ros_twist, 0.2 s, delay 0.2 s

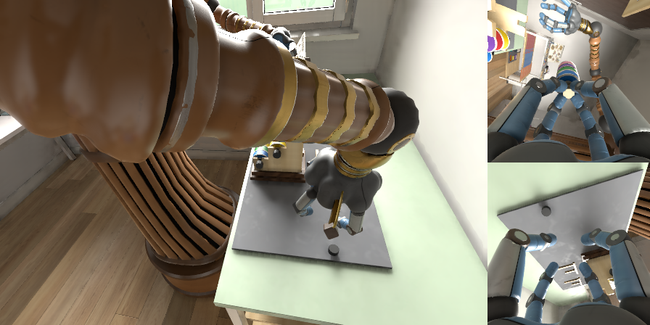R 567 -337 160, -7 30 -95, -45 84 30, 68, tips 0 -44 179, 44 0 179, 0 44 179, -44 0 179. L 440 33 338, -4 -100 -2, 91 -5 42, 16, tips 0 17 178, 17 0 178, 0 -18 178, -18 0 179. Base. Camera 470 -690 602, -17 73 -66, 99 13 -11

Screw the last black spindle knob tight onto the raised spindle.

right_twist: {linear: {x: 0.045, y: -0.058, z: -0.161}, angular: {x: -0.45, y: -0.11, z: 0.11}}
right_gripper: {position: 0.068}
right_thumb: {thumb_x: 0.000, thumb_y: 0.000, thumb_z: 0.000}
right_index: {index_x: 0.000, index_y: 0.000, index_z: 0.000}
right_middle: {middle_x: 0.000, middle_y: 0.000, middle_z: 0.000}
right_ring: {ring_x: 0.000, ring_y: 0.000, ring_z: 0.000}
left_twist: {linear: {x: -0.003, y: 0.003, z: 0.000}, angular: {x: -0.01, y: 0.01, z: 0.01}}
left_gripper: {position: 0.001}
left_thumb: {thumb_x: 0.000, thumb_y: 0.000, thumb_z: 0.000}
left_index: {index_x: 0.000, index_y: 0.000, index_z: 0.000}
left_middle: {middle_x: 0.000, middle_y: 0.000, middle_z: 0.000}
left_ring: {ring_x: 0.000, ring_y: 0.000, ring_z: 0.000}
cmd_vel: {linear: {x: 0.000, y: 0.000}, angular: {z: 0.00}}
